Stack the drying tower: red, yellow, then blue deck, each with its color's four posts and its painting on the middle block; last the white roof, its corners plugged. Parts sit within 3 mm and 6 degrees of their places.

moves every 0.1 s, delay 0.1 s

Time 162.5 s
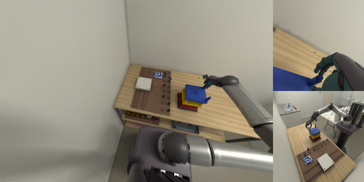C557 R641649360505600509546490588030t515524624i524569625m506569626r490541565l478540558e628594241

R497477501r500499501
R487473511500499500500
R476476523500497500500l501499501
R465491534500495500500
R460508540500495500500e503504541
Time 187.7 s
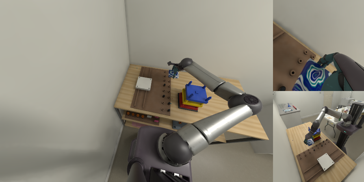C557 R589654398501600500522499597083t515498624i524595625m506595625r490541560l478540554e620593289

R531458455
R532466452
R535477449
R537489445
R538496443500501501500
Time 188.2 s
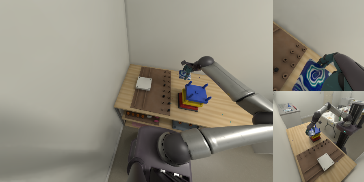C557 R602638379500600500522500597083t515498624i524595625m506595625r490541560l478540554e625586266

R538499443e505512437
R538499443
R535508449
R528524458
R518536472
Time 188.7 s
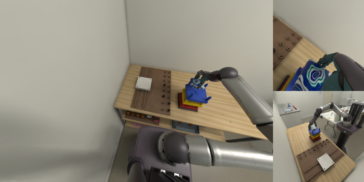C557 R618638355500600501523499597083t515498624i524595625m506595625r490541560l478540554e626590240

R509539485
R502531494
R500518498499500499500
R499507499t499507501r500501499l501500499
hold
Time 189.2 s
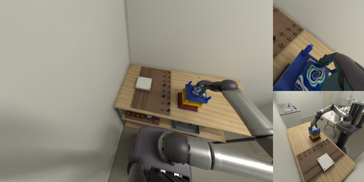C557 R623651348500600500523500597083t515498624i524595625m506595625r490541560l478540554e627597232

R499499499500500500500
hold
hold
R498499500
R497499501500501500500
R497503501
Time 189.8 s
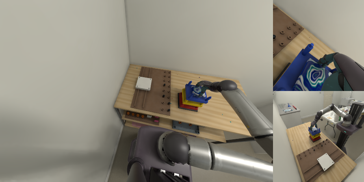C557 R623652348500600500523500597082t514498624i524595625m506595625r490542559l479540553e627597232

R498507501
hold
R499504500t501505501i500497501
Rt500502500i500499500m500499500
Rt500499500i500501500m500501500
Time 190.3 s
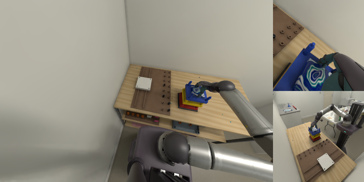C557 R623654349500600500524500597083t514498624i524595625m506595625r490542559l479540553e627597233

Rt500497500i500503500m500504500
Rt500495500i500505500m500505500
R499499499t500494499m500507500r500499503l500499502
Rt501496500i500504500m500504500r500498503
Rt501499500i500503500r500498504
